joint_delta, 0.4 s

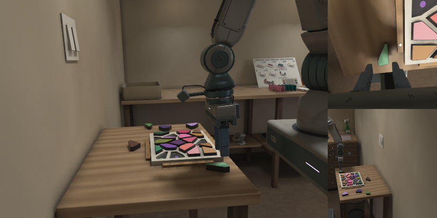R joints -21 18 -13 141 10 25 -3, 355 51 62, -7 0 -100, 5 -100 0, 38. Torso joints 497. Base. Camera 494 641 288, 1 -98 -20, -100 0 -3

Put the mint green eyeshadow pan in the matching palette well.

R510516509501510482488500 B500500500
